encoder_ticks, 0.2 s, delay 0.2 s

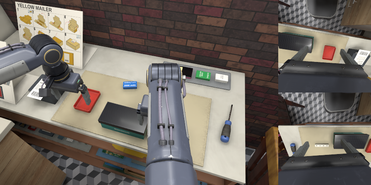R joints -2 7 6 93 -21 84 11, 402 -254 995, 0 0 -100, 0 100 0, 110. L joints -29 24 2 82 -18 85 34, 438 72 998, 0 0 -100, 0 100 0, 110. Torso joints 385. Base. Camera 108 -280 1542, 59 18 -79, 24 -97 -4
2026,2124,2117,3107,1813,3000,2172,110,1720,2325,2072,2976,1843,3015,2437,110,385,0,0,2048

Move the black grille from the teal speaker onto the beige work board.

2025,2122,2117,3108,1813,3000,2172,110,1720,2324,2072,2978,1842,3014,2437,110,385,51,-66,1982
